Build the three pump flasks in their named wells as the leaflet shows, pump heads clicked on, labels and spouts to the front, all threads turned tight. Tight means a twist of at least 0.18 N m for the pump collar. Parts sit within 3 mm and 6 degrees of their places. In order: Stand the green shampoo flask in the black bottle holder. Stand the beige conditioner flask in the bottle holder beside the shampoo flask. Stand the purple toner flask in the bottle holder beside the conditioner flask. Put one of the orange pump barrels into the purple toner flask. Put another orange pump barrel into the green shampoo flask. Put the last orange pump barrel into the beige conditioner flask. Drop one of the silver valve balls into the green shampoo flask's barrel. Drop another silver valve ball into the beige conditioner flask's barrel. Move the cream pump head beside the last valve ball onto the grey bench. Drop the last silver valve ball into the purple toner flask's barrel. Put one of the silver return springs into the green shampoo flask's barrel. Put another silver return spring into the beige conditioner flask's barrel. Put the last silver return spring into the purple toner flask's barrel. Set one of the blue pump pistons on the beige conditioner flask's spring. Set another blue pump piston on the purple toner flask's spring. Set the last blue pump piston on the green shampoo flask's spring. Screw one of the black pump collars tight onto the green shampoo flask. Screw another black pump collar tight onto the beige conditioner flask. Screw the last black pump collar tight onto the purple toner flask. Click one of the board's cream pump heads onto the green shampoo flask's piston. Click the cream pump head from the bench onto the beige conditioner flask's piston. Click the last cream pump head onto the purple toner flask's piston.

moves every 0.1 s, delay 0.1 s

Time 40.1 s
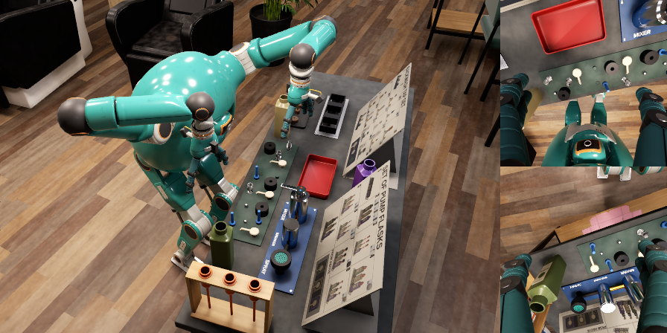C543 R472711470500600500557500582126t500425646i512574647m488574647e398653459 L540703522501600500442500418126t500575645i512426647m488426647e564659591

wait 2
R500501500 L500501500
Re500495500 Le500497501
Re500491501 Le500494501
Re500488501 L500501500e500493501
Re501487501 Le500493501
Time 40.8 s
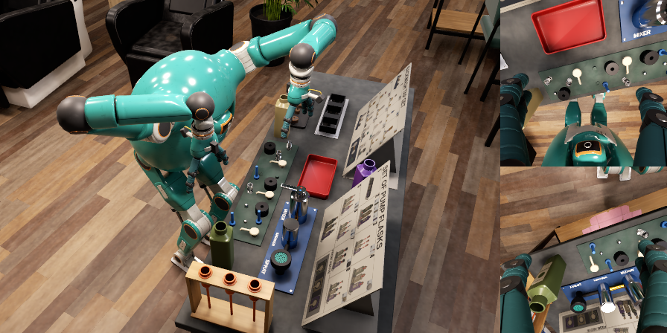C543 R472711470500600500557500582126t500425646i512574647m488574647e398650459 L540704522501600500442500418126t500575645i512426647m488426647e564657591

R500501500e501484502 Le500491502
Re502482503 Le500490502
R500501500e503479504 L500501500e499489502
Re504476505 Le498488502
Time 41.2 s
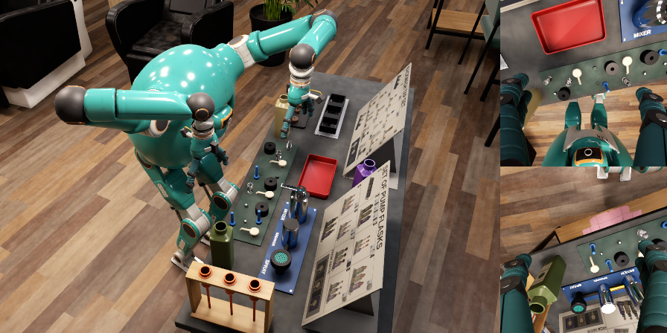C543 R472711470500600500557500582126t500425646i512574647m488574647e399642460 L540704522501600500442500418126t500575645i512426647m488426647e564652592

Re505474506 Le497487502
R500501500500500500500e506472507 Le497486502
Re508471507 L500502500e496486502
Re509472508 Le495486502
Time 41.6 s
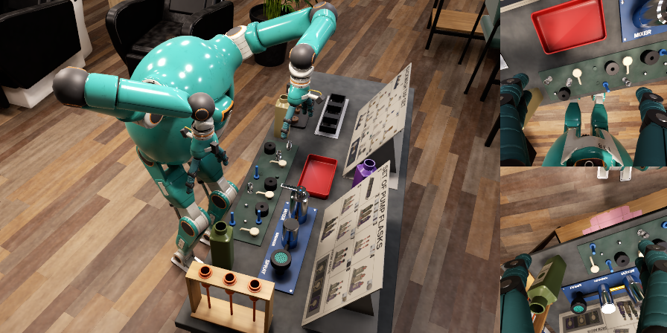C543 R472711470500600501557500582126t500425646i512574647m488574647e401629463 L540704522501600500442500418126t500575645i512426647m488426647e562646593

R500500499e510473509 Le494486502
Re510475508 L500501501e493487502
Re510476508 Le492487502
Re510479508 L500500500e492489502
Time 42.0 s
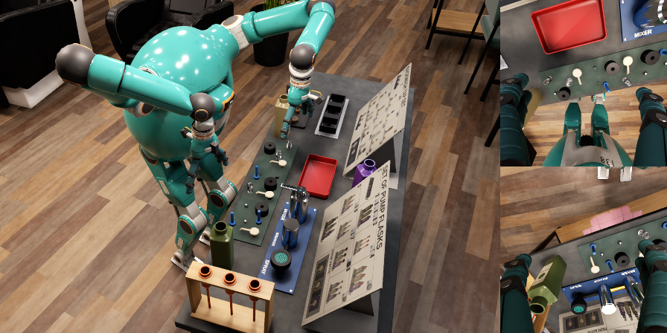C543 R472711470500600501557500582126t500425646i512574647m488574647e406618467 L540704522501600500442500418126t500575645i512426647m488426647e559640594

R500500500e509483508 Le492491501
R500499500e507487507 L500500500e492492502
Re504490506 L500499500e493493502
Re503493505 Le494494502
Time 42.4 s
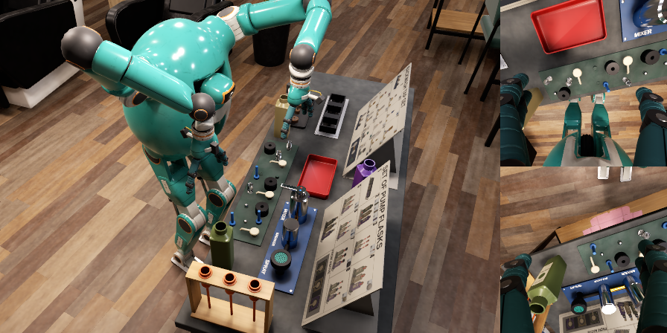C543 R472711470500600501557500582126t500425646i512574647m488574647e410611471 L540704522500600500442500418126t500575645i512426647m488426647e556636594

L500499501
R500498500
hold
hold
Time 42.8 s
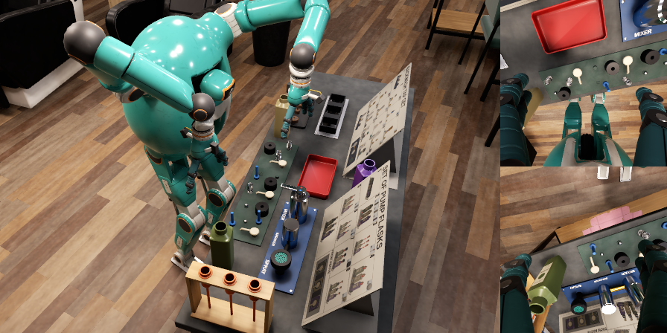C543 R472711470499600501557500582126t500425646i512574647m488574647e410611471 L540704522500600500442500418126t500575645i512426647m488426647e555636594

hold
hold
hold
hold
R500498498
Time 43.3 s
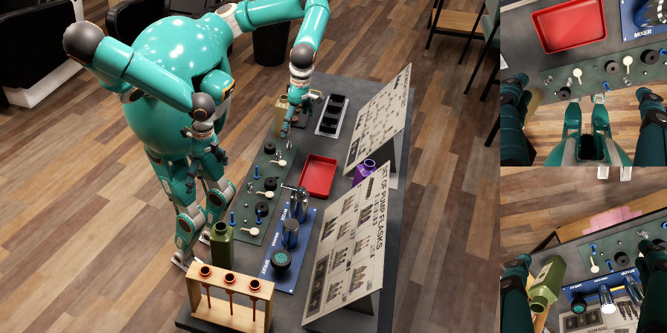C543 R472711470500600501557500582126t500425646i512574647m488574647e410611471 L540703522500600500442500418126t500575645i512426647m488426647e555635594

R498496495499501499500
R496493492498503499500
R495490489498504499500
R494488486497505498500 L500500500
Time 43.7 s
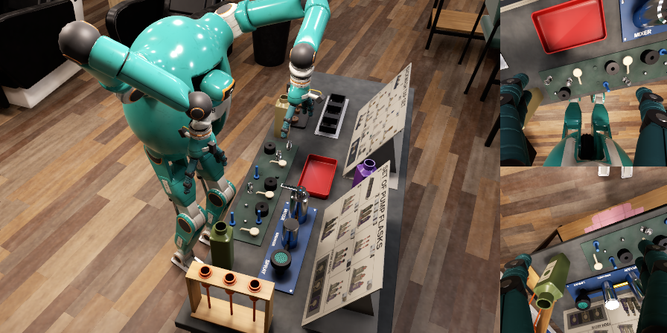C543 R471709467501600499560500580126t500425646i512574647m488574647e408611471 L540703522500600500442500418126t500575645i512426647m488426647e555635594

R492486484497506498500
R490485482497506498500
R488485481497507498500
R486484480498508497500
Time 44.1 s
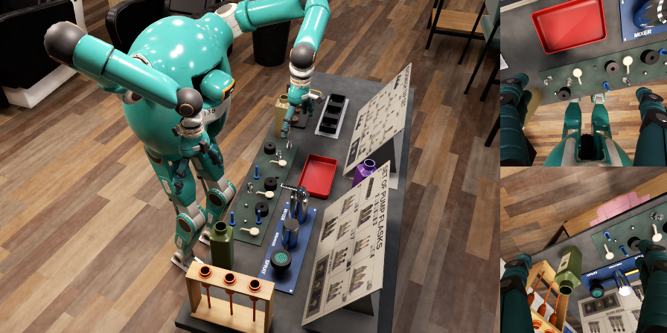C543 R466702459504600494568501574126t500425646i512574647m488574647e397612471 L540704522500600500442500418126t500575645i512426647m488426647e555635594

R486484480498509497500
R485486482499509498500
R484488483500509498500e476511497
R485490484500508497500e475516494
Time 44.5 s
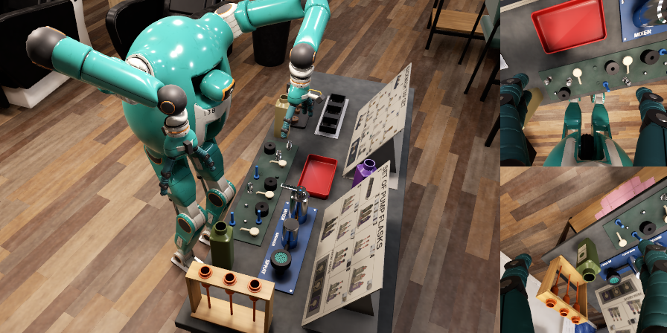C543 R460696450508599492577499564126t500425646i512574647m488574647e385616471 L540704522500600500442500418126t500575645i512426647m488426647e555635594

R486492486501508497500e477518494
R487497488502508498500e482520492
R490498490502506499500e484522490
R492499492503505499500e487524489
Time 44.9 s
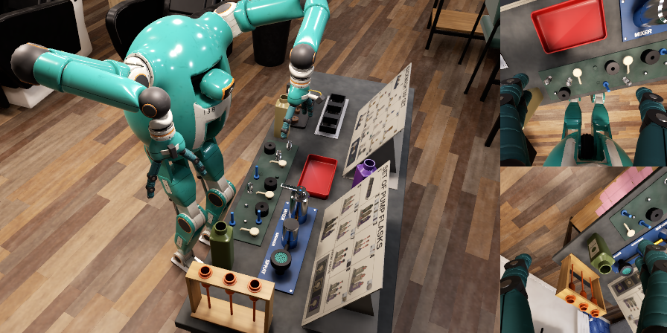C543 R455693445511599494583494555126t500425646i512574647m488574647e376625467 L540703522500600500442500418126t500575645i512426647m488426647e554635595

R495503495504504499500e492524488
R499504497503503500500e497523487
R502503497503502501500e500523486
R504504499503501501500
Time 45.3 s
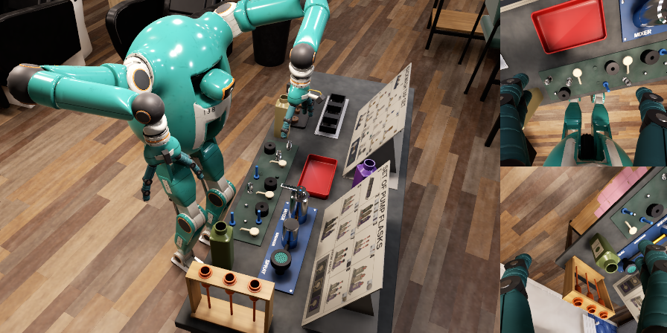C543 R454695443512599499586490550126t500425646i512574647m488574647e374636461 L540703522500600500442500418126t500575645i512426647m488426647e554635594

R506504501502500502500
R507502502502499502500
R509502502502499502500e512518485
R510502502501498503500e515512487
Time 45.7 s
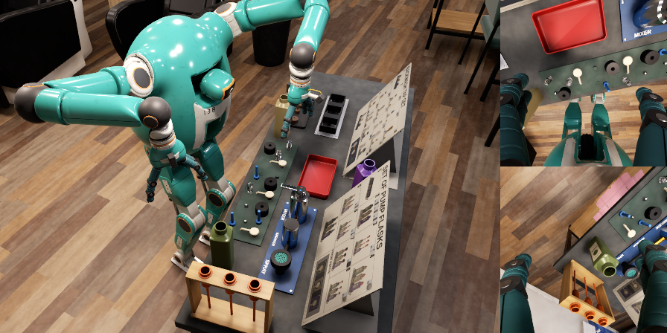C543 R457696444509600503586491550126t500425646i512574647m488574647e378644455 L540703522501600500442500418126t500575645i512426647m488426647e554635594

R511500503500497503500e515508489
R510500504499498503500e514506491
R509498503499498503500e515504492
R508499503499498503500e514503493
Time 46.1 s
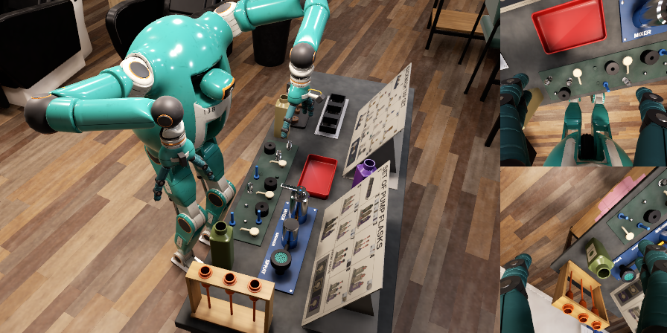C543 R461696445504600502584496554126t500425646i512574647m488574647e385647451 L540704522500600500442500418126t500575645i512426647m488426647e554635594

R507498501499499502500e511502495
R505498501499499502500e510501496
R504499501499499502500e507500497
R503499501499499501500
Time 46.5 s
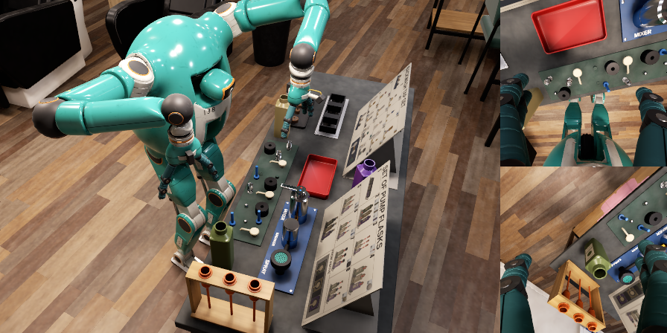C543 R464695445500600500583500555126t500425646i512574647m488574647e389647449 L540703522500600500442500418126t500575645i512426647m488426647e554635594

hold
hold
hold
hold
R506505495500489500500t500507500i500493500m500493500 L502499511
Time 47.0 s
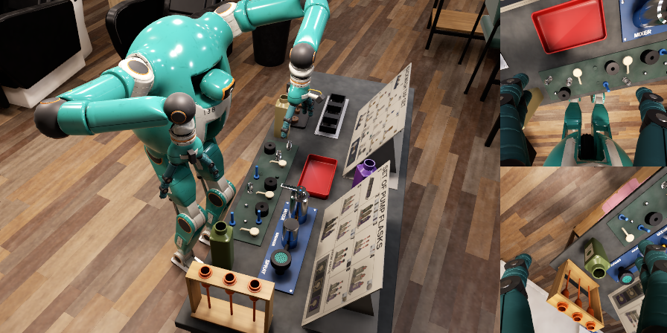C543 R464695446500600500583500556126t500425646i512574647m488574647e390647449 L540703522500600500442500418126t500575645i512426647m488426647e554635594

R513510489501477500500t500512500i500488500m500488500 L505498523
R518513485501469500500t500511500i500489500m500489500 L508496535
R520515482501464499500t500509499i500490499m500490499 L510495544
R521517481501462499500t500507500i500489500m500489500 L510495550
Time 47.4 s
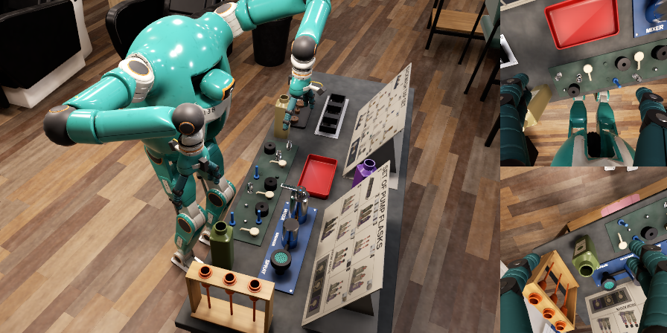C543 R471701439500600502551498586105t500438646i512560647m488560647e397652446 L543702536501600499442500418126t500575645i512426647m488426647e557634609

R521517481500462499500t500506500i500489500m500489500 L510495552
R521517482500462500500t500506500i500488500m500488500 L511495552e497496554
R521516482500463500500t500507500i500489500m500489500 L511495552
R517513485500469500500t500507500i500489500m500489500 L511494552
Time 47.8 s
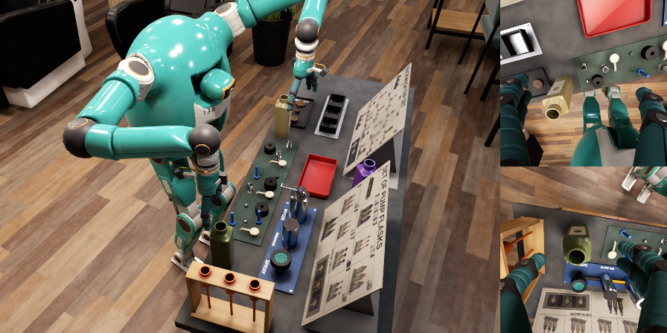C543 R480707432500600503502497600086t500445646i512548647m488548647e405658443 L547700557501600499442500418126t500575645i512426647m488426647e557633627

R512511489500477500500t500508500i500488500m500488500 L511495552
R507505494500488500500t500509500i500489500m500489500 L511495552
R502501498500496500500t500509500i500495500m500495500 L511495552
Rt500509500i500496500m500496500 L511494552
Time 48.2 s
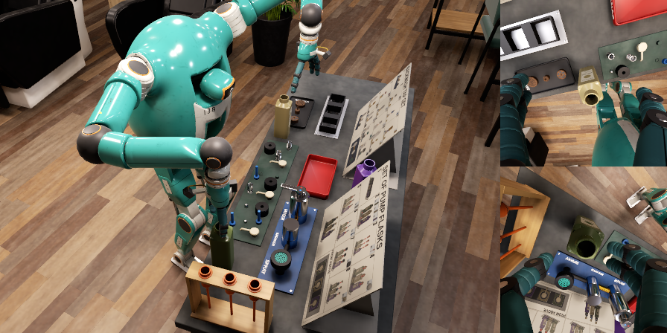C543 R484711428499600503474496597063t500455646i512535647m488535647e412661442 L551698580501600499442500418126t500575645i512426647m488426647e551635652

Rt500510500 L511494552
Rt500502499i500496499m500496499 L511495552
Rt500509498i500490498m500490498 L512495552
Rt500502500i500499500m500499500 L511495550
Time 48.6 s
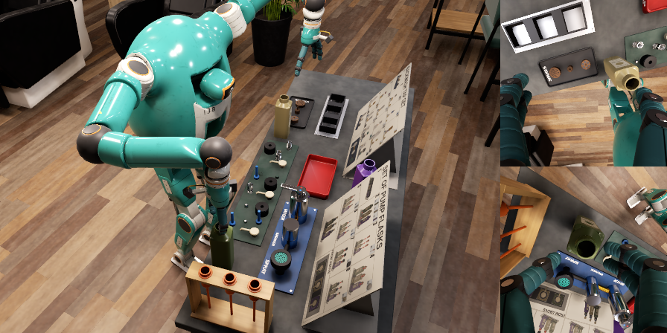C543 R484711428499600503474497596049t500464645i512530646m488530646e412661442 L557695606501600499442500418126t500575645i512426647m488426647e534640678

Rt500509499i500496500m500496500 L510495547
Rt500500501i500504501m500504501 L509496540
L507497530e483509513
L504498515
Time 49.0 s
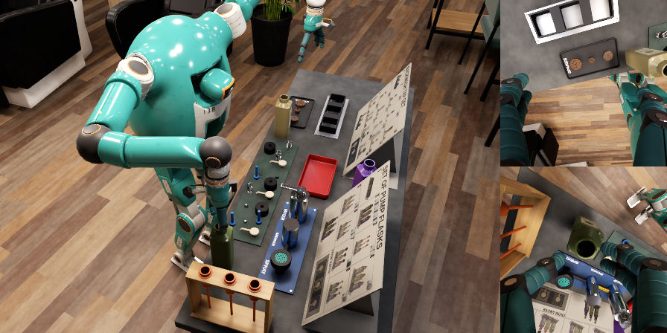C543 R484711428499600503474497597045t500468645i512530647m488530647e412661442 L560693624500600499442500418126t500575645i512426647m488426647e522643688

Ri500502500m500502500 L501499504
hold
hold
R501510502
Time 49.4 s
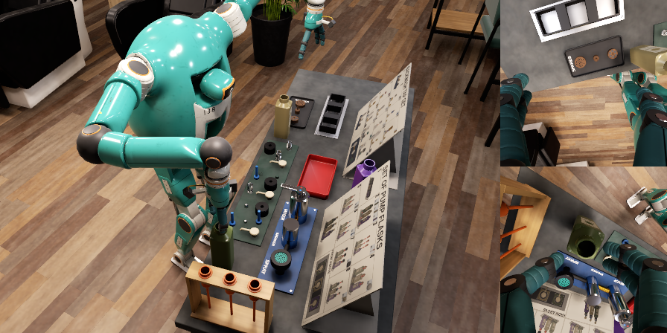C543 R484711428499600503474497597048t500467646i512532647m488532647e412661442 L560693625500600500442500418126t500575645i512426647m488426647e521644688

R501521503
R500524502
R500519501
R500511500 L500500500
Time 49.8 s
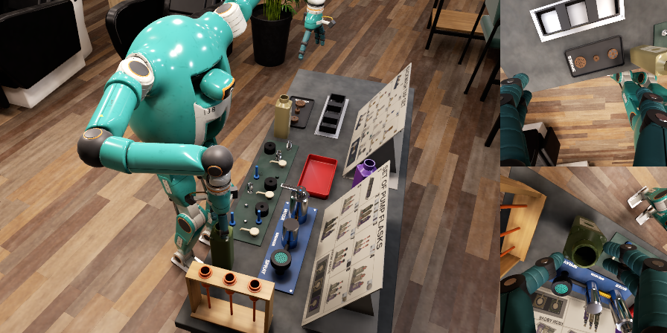C543 R484720429499600503474497597048t500467646i512532647m488532647e412665442 L560693625501600500442500418126t500575645i512426647m488426647e521644688

R500503500
hold
L500500500500500501500
hold
hold
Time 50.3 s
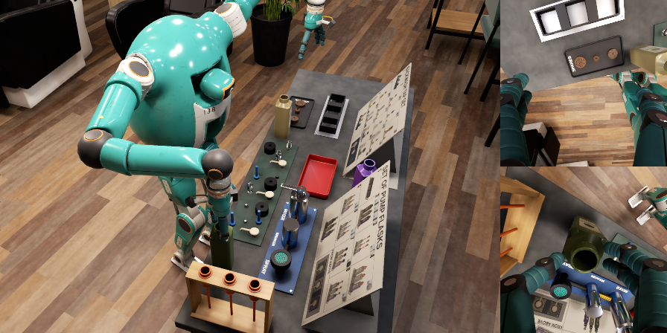C543 R484720429499600503474497597048t500467646i512532647m488532647e412665442 L560693625500600500442500418126t500575645i512426647m488426647e521644688

Rt500505500i500496500m500496500
Ri500495500m500495500
Rt500505500i500495500m500495500
Rt500506500i500495500m500495500
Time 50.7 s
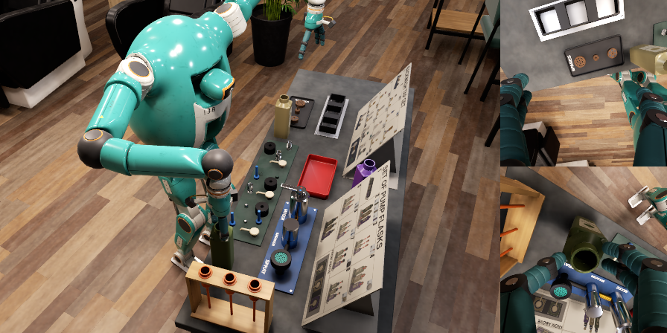C543 R484720429499600503474497597040t500471646i512528647m488528647e412665442 L560693625500600500442500418126t500575645i512426647m488426647e521644688

Rt500506500i500495500m500495500
Rt500506500i500495500m500495500
Rt500506500i500495500m500495500
Rt500501500i500495500m500499500
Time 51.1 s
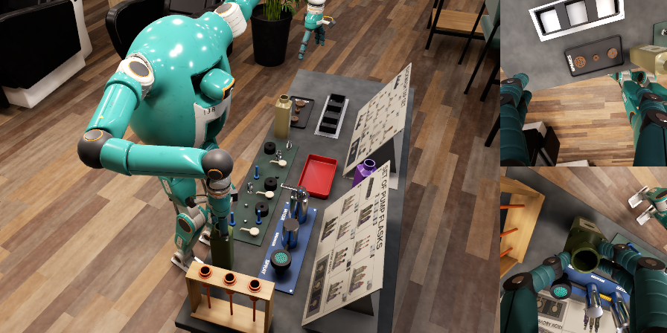C543 R484720429499600503474497597030t500477646i512523647m488524647e412665442 L560693625500600500442500418126t500575645i512426647m488426647e521644688

Rt500504498i500497499m500497499
Rt500512495i500493497m500491497
Rt500519492i500488495m500486495
Rt500520492i500486495m500485495
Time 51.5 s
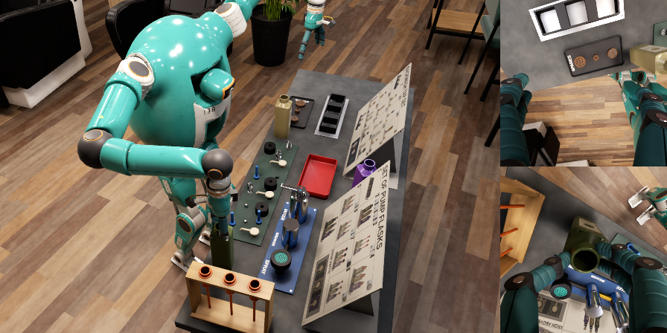C543 R484720429499600503474497597027t500478645i512522646m488523646e412665442 L560693625500600500442500418126t500575645i512426647m488426647e521644688

hold
hold
R500489501
R501478503
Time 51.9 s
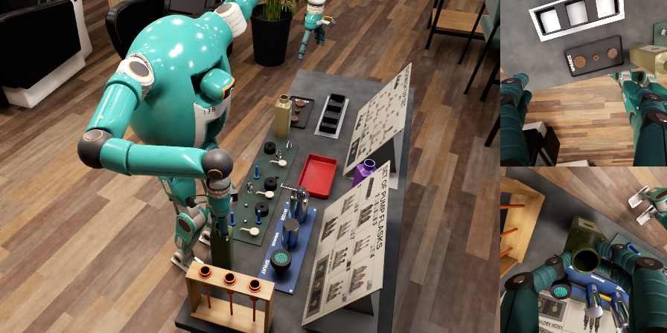C543 R484720429499600503474496597026t500479645i512521646m488522646e412664442 L560693625500600500442500418126t500575645i512426647m488426647e521644688

R505472510499503499500
R508471519500506500500
R513472530500509500500
R517477539500511500500
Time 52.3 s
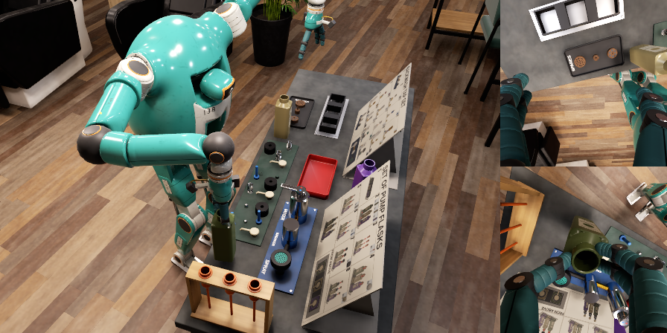C543 R487708435500600503480497598026t500479645i512521646m488522646e414660442 L560693625500600500442500418126t500575645i512426647m488426647e521644688

R519482543500512500500e519492501
R521485545501513500500
R523487546501513500500
R524490546500513500500
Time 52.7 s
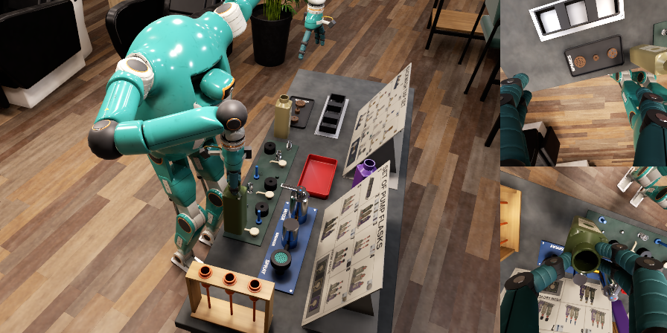C543 R495700455500600503499497600026t500479645i512521646m488522646e425658443 L560693625500600500442500418126t500575645i512426647m488426647e521644688

R525492546500513500500
R526493546501513500500e535491508
R527494545501513500500e535486511
R528495543500513500500e538489514
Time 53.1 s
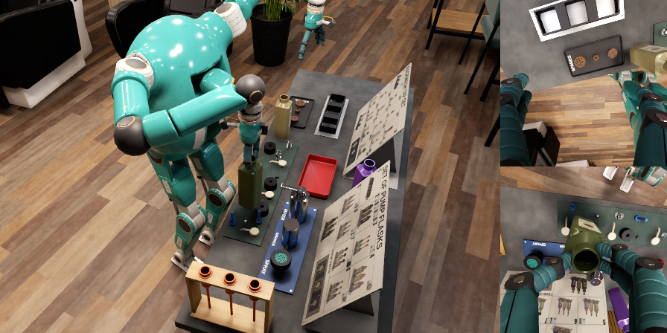C543 R505697473500600503516497599026t500479645i512521646m488522646e436656446 L560693625500600500442500418126t500575645i512426647m488426647e522644688

R532497541500513499500
R535500538500513499500
R540503533500513500500
R543506528501513500500
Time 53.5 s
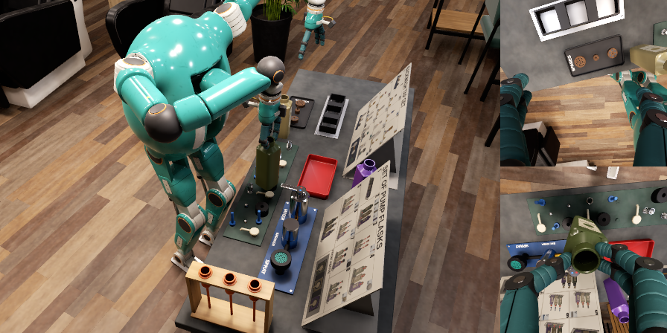C543 R520696493501600502538498593026t500479645i512521646m488522646e459653456 L560693625500600500442500418126t500575645i512426647m488426647e522644688

R546510520500513499500
R548512512500513499500
R546514507500512499500
R541515504500510499500
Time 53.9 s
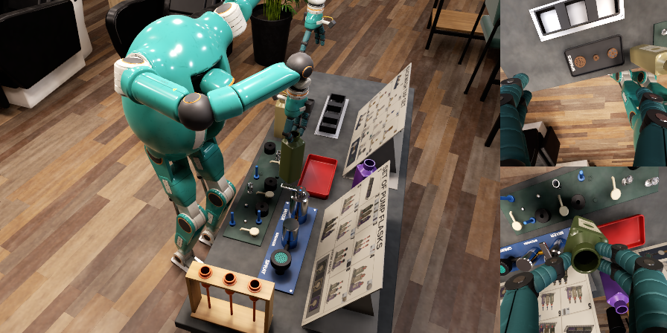C543 R541700501501600503556497583026t500479645i512521646m488522646e475654470 L560693625500600500442500418126t500575645i512426647m488426647e522644688

R530515502499508499500
R519514501499505499500
R509509500500502499500
hold
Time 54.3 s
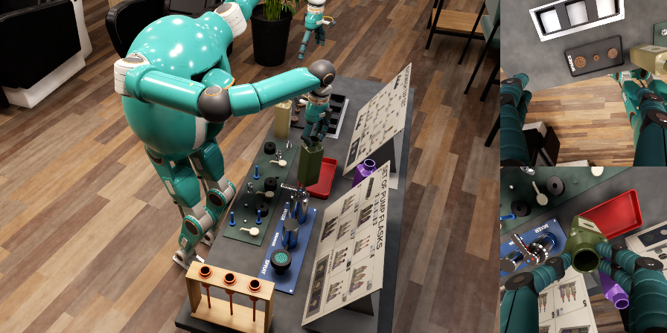C543 R553706503501600502564498577026t500479645i512521646m488522646e482657477 L560693625500600500442500418126t500575645i512426647m488426647e521644688

R500500499500500499500
hold
hold
B501502506
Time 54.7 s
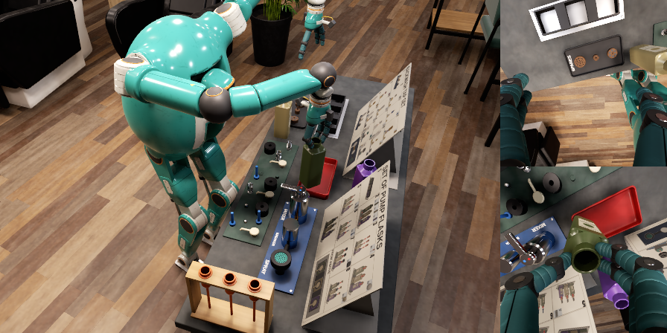C543 R553707503502600502564497577026t500479645i512521646m488522646e482657477 L560693625500600500442500418126t500575645i512426647m488426647e521644688

B502506516
B504510528
B505513538
B506516548
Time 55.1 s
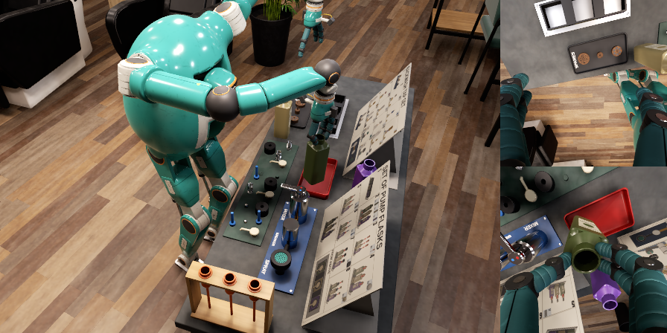C543 R560707511502600502559497580026t500479645i512521646m488522646e493657483 L560693634500600500447500415126t500575645i512426647m488426647e516644696

B507520556
B509523564
B509524569
B509525573
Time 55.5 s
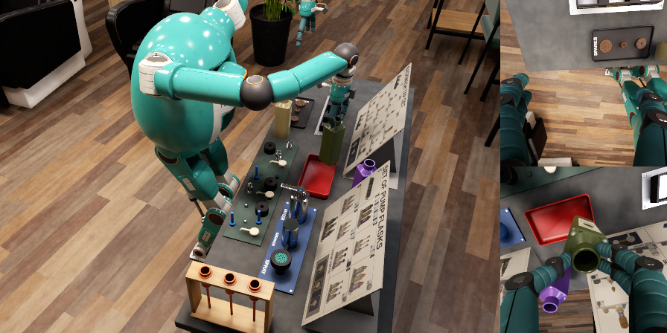C543 R575707535502600503546497589026t500479645i512521646m488522646e511657494 L556693656500600500461500408126t500575645i512426647m488426647e505644709

B509527576
B509527577
B509526575
B509525572
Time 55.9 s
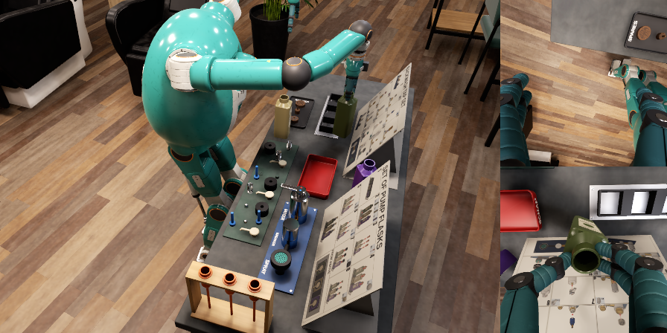C543 R591707574501600503524497597026t500479645i512521646m488522646e538657520 L544693687500600500483500401126t500575645i512426647m488426647e482644727

Rt500518494i500485495m500485495 B509524568
B508522562
B507519554
B506516545
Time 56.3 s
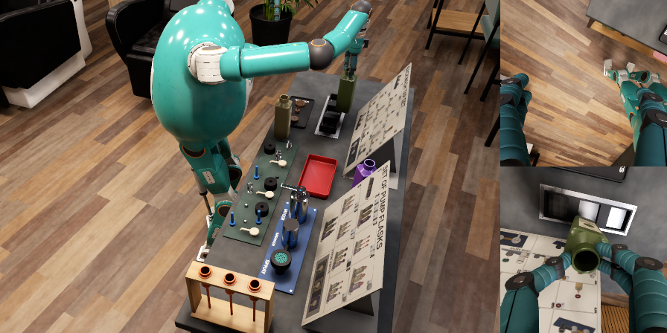C543 R597707612500600503503497600026t500479645i512521646m488522646e556657548 L528693713500600500505500400126t500575645i512426647m488426647e458644739

B504512536
B503508525
B502504513
hold
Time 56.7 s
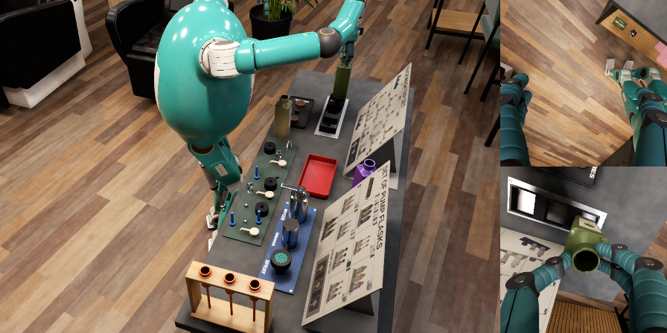C543 R596707634500600503492497600026t500479645i512521646m488522646e564657565 L515693726500600500516500401126t500575645i512426647m488426647e443644743

hold
hold
hold
hold
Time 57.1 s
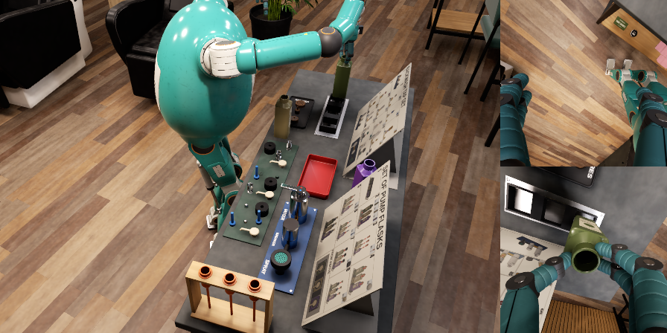C543 R597707633500600503491497600026t500479645i512521646m488522646e564657565 L515693725500600500517500401126t500575645i512426647m488426647e443644743

hold
hold
R499503500
R498506500
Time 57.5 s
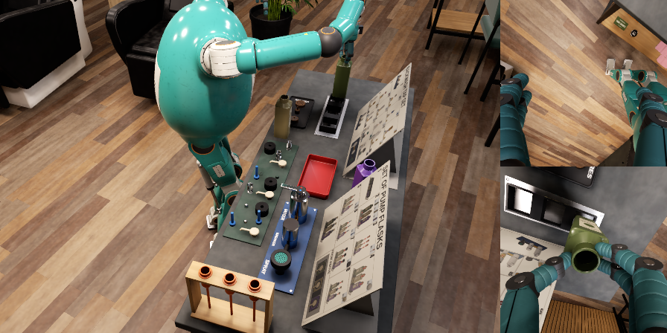C543 R596707634500600503491497600026t500479645i512521646m488522646e564657565 L515693726500600500517500401126t500575645i512426647m488426647e443644743

R497508500500499501500
R498507501
R499504501
hold
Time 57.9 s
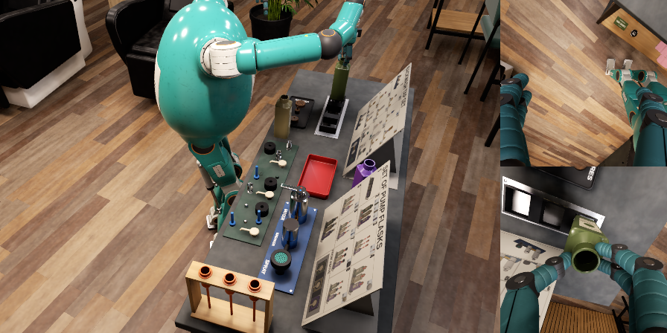C543 R596710634499600503491497599026t500479645i512521646m488522646e564659565 L515693726500600500517500401126t500575645i512426647m488426647e443644743

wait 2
R499502500
R499504500
R500505499
R500505499
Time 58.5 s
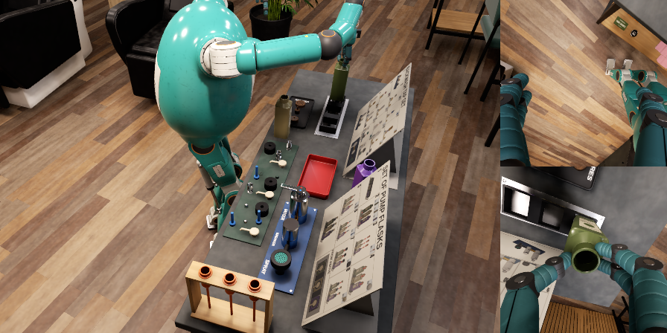C543 R595711634499600503491497599026t500479645i512521646m488522646e564660564 L515693726500600500517500401126t500575645i512426647m488426647e443644743

R500505500
R500505500
R500505500
R500505500
